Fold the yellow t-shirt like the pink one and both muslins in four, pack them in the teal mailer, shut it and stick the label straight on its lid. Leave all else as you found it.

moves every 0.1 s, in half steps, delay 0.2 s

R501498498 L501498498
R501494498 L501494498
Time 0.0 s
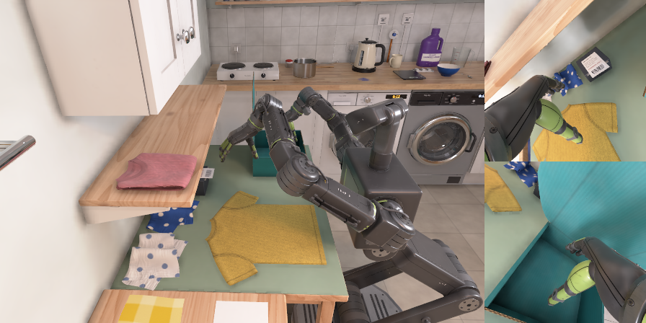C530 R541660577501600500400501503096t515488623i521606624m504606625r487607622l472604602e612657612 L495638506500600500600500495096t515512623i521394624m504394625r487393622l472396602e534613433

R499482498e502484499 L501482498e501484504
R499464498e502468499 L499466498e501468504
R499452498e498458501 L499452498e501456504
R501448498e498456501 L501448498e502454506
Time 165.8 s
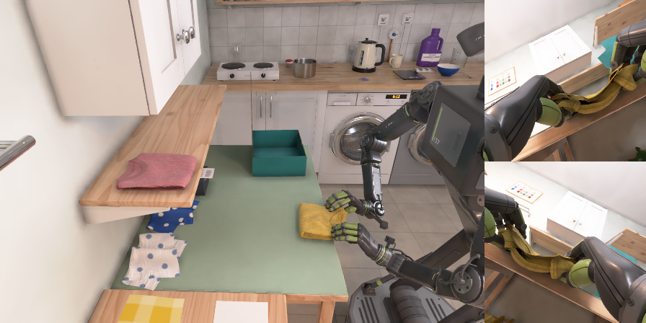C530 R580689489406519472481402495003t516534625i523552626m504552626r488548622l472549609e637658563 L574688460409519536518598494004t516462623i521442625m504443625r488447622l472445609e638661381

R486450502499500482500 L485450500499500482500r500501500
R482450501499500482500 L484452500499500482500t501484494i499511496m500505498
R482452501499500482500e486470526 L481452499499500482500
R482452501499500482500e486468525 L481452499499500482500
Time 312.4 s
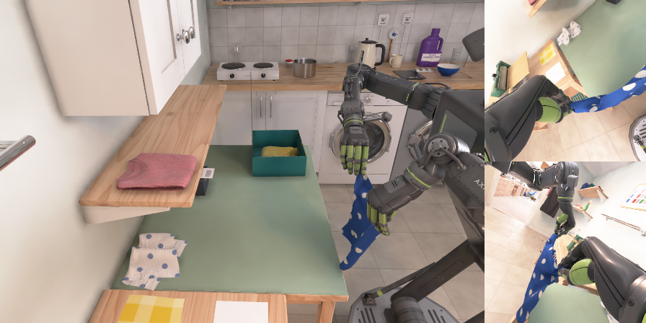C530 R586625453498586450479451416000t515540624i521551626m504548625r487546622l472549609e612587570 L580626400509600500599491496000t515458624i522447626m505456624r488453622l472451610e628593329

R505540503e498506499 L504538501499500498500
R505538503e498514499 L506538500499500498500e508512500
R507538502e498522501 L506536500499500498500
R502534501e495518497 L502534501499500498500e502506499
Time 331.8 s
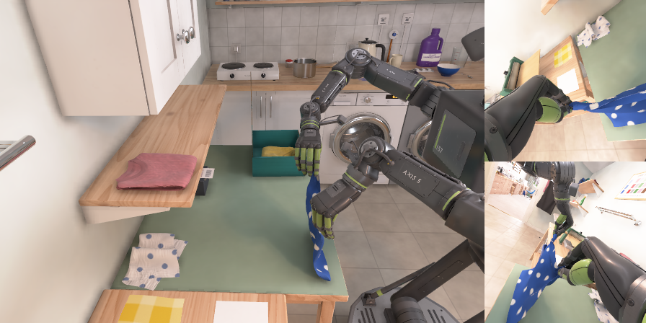C530 R554629460499587450479451415000t515540624i521551626m504548625r487546622l472549609e604570556 L549630403503600495598498520000t516457624i522447627m505457624r488453622l472451610e608585343

R545474473 L543474476493490496500
R544482470 L542482472495490497500e523486485
R544488463 L543488466495490497500
R543490461 L542490464493492498500
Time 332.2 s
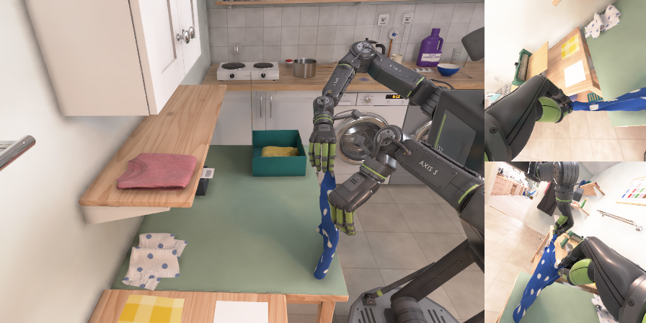C530 R564623455499587450479451415000t515540624i521551626m504548625r487546622l472549609e607565557 L558625398507599491596496528000t516457624i522447627m505457624r488453622l472451610e611583340

R543492461 L541492462493492496500
R543492461 L542494464493492496500
R543492461 L542494464493492498500
R543492461 L542492464495492497500
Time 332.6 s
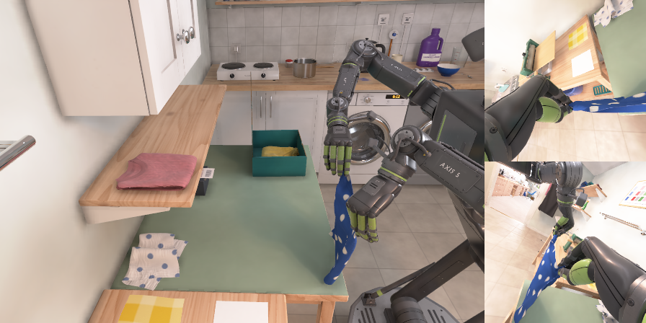C530 R572621447499587450479451415000t515540624i521551626m504548625r487546622l472549609e607563555 L567623390510599487594496535000t516457624i522447627m505457624r488453622l472451610e618582336

R541496462498500501500 L542494464495492497500
R538502463 L538502465495492497500
R527518468 L527518468
R514536469 L516536469498498499500
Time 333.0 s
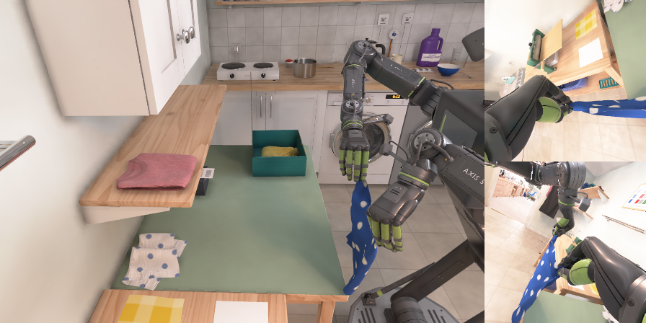C530 R581621438498587450479451416000t515540624i521551626m504548625r487546622l472549609e604563552 L576623381512598483591496540000t516457624i522447627m505457624r488453622l472451610e625584331

R509546471 L511544470
R507546471 L509544471
R508546475 L510544475
R509546479 L511546478
